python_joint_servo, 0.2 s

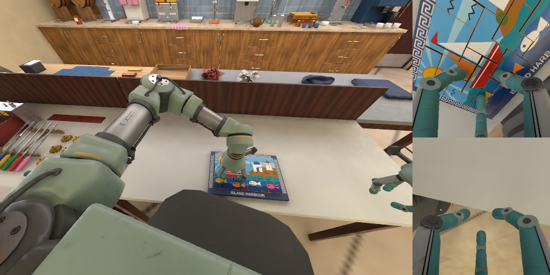R joints 119 72 -127 101 -112 95 -91, 431 -467 140, 0 0 -100, -3 -100 0, 44, tips 0 -30 146, 26 15 147, -26 15 146. L joints 90 15 -110 111 -122 84 -33, 399 15 36, 0 -1 -100, -29 -96 1, 53, tips 0 33 147, 32 -19 147, -29 -17 147. Torso joints 353. Base. Head 19 48. Camera 100 23 585, 63 22 -75, 32 -95 0
right.servo_j([2.076, 1.256, -2.217, 1.765, -1.952, 1.656, -1.590])
right.gripper.move(0.044)
right.move_thumb(0.000, -0.030, 0.146)
right.move_index(0.026, 0.015, 0.147)
right.move_middle(-0.026, 0.015, 0.146)
left.servo_j([1.572, 0.262, -1.922, 1.946, -2.130, 1.458, -0.575])
left.gripper.move(0.053)
left.move_thumb(0.000, 0.033, 0.147)
left.move_index(0.032, -0.019, 0.147)
left.move_middle(-0.029, -0.017, 0.147)
torso.move(0.353)
base.move(0.000, 0.000, 0.000)
head.move(0.328, 0.839)

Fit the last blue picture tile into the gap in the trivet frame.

right.move_thumb(0.000, -0.029, 0.146)
right.move_middle(-0.025, 0.014, 0.146)
left.servo_j([1.587, 0.264, -1.913, 1.954, -2.117, 1.467, -0.577])
left.gripper.move(0.054)
left.move_thumb(0.000, 0.034, 0.147)
left.move_index(0.033, -0.020, 0.147)
left.move_middle(-0.030, -0.017, 0.147)
head.move(0.327, 0.839)
